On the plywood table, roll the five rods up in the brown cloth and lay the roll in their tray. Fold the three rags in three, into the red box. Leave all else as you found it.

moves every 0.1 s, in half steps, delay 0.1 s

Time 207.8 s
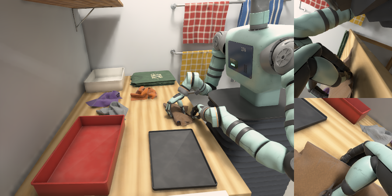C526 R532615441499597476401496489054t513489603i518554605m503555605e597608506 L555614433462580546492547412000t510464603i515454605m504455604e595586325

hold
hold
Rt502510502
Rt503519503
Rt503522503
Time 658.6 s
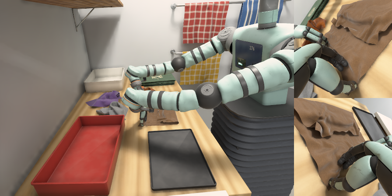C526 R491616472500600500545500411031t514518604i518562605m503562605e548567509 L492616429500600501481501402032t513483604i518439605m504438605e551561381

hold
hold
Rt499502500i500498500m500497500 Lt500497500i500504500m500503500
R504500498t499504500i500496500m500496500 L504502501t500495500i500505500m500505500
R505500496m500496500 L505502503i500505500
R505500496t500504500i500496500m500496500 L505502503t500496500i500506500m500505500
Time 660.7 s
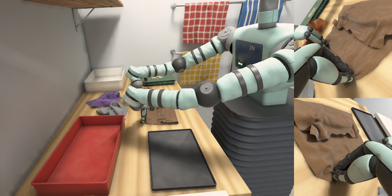C526 R493616469500600500545500411000t512532605i518543606m503540606e549568509 L492616432500600501480501402000t512469606i519460605m503460606e551560383

Rt504528487i497481491m501491495 Lt504470485i496518490
Rt504529485i497479489m501491495
hold
Li497518490
R503498499 L505500496
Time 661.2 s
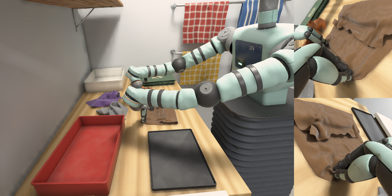C526 R493616470500600500545500411000t511535605i519542606m504535604e549568509 L492616433500600501480501402000t512466605i518461605m504460605e551560383

R503494499 L505496496
R503488499 L505490496
R503482499 L504486498
R504482498 L506484499
R504484498 L506482499
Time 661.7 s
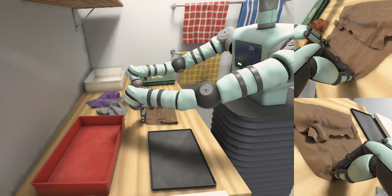C526 R492614470500600500545500411000t511535605i519542606m504535604e549568510 L492614432500600501481501402000t512466605i518461605m504460605e551561382

R503486499 L506486499
R503490499 L504490498
L504494498
hold
hold
hold
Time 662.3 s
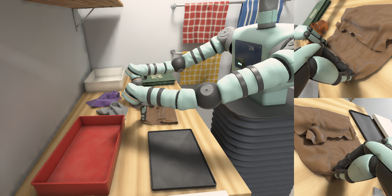C526 R493612469500600500545500411000t511535605i519542606m504535604e549567510 L492612432500600501481501402000t512466605i518461605m504460605e551561380

hold
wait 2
R506492499499506502500 L506492499499496502500
R508488498498514503500 L510488500499492504500
R512486501497522508500 L512484501502488508500
R513484499496526509500 L514480500500488510500
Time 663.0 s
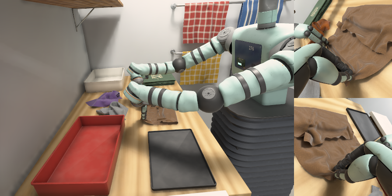C526 R493611469498600499538500408000t511535604i519542606m504535604e550569513 L493611433498600500485500401000t512466605i518461605m504460605e552562377

R514482500494520508500 L517478500500490510500
R516480501494510508500 L519478501503494509500
R517480500497504508500 L519480501503498509500
R517482500497502508500 L518480498502500508500
R516480501497500508500 L520478499502500508500
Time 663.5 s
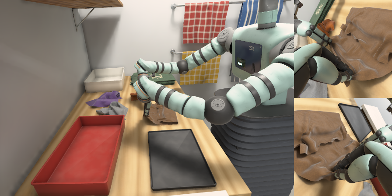C526 R497606469489599496526499404000t511535604i519542606m504535604e557575522 L497606433488599501491500400000t512466605i518461605m504460605e555567367

R519480501497500508500 L520480499502500508500
R519480501497500508500 L519480501500502507500
R519480501497498508500 L517480500500502507500
R519482501497498508500 L520480499502500508500
R519482501497500508500 L520480499502500508500
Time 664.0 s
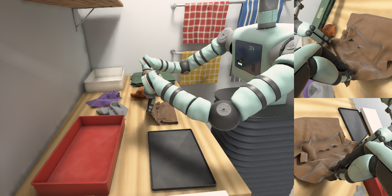C526 R501601470481598493527499404000t511535604i519543606m504535604e562577527 L501600433480598501491499400000t512466605i518461605m504460605e557569361

R520482499496500509500 L522482500502502508500
R522484500496500509500 L522482500502502508500
R522484500497498508500 L523484499502500508500
R520484502497498508500 L524484500500500510500
R520484502496500509500 L523484502500500510500
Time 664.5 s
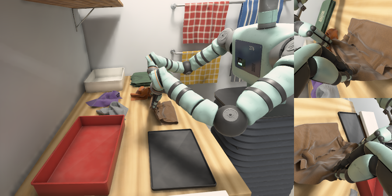C526 R506597470472596490528498404000t511536604i519543606m504535604e566579532 L507596433471596502490500400000t512466605i518461605m504460605e560570356

R522486500496500509500 L522484500502502508500
R522486500496500509500 L523484499502502508500
R522486500499500509500 L523484499500500510500
R522488500499498509500 L524486500500500510500
R522488500496498509500e518516503 L524488500500502510500
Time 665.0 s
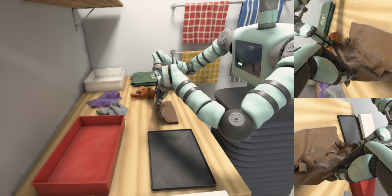C526 R511594471464592488528498404000t511536604i519543606m504535604e572581535 L512592434462592503490499401000t512466605i518461605m504460606e562571352

R523488502496498509500e520518502 L524488500500502510500
R524490500496500509500 L526490501502500508500
R524492500497500508500 L526490501502500508500
R524492500499498509500 L526492501500502510500
R523492502498498510500 L526492501500502510500
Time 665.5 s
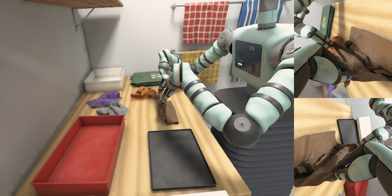C526 R518591471455588484529498404000t511536604i519543606m503535604e580586538 L519590434453588504489499401000t512466605i518461605m504460606e566574348

R523494502496498509500 L524492500500502510500
R524496500497498508500 L526494498500502510500
R524496500497500508500 L527496499502500508500
R524496500496500509500 L526498501502500508500
R524498500498498510500 L526498501500502510500
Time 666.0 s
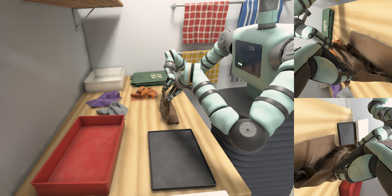C526 R523591471448583481530497405000t511536604i519543606m503536604e586588539 L525589434446584505488499401000t512466605i518461605m504460605e568576346

R525500503498498510500 L527498499500502510500
R526498501496498509500 L527498499500502510500
R526498501496498509500e533518491 L528498502500502510500
R524500500498498510500 L526500501500502510500
R520500499 L520498499502502508500
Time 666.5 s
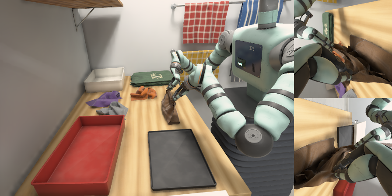C526 R530591472440577477532497405000t511536604i519543606m503536604e595593539 L532589435438578507487498401000t512466605i518461605m504460605e573580345

R514498500499500504500 L516498499501500506500
hold
hold
hold
hold
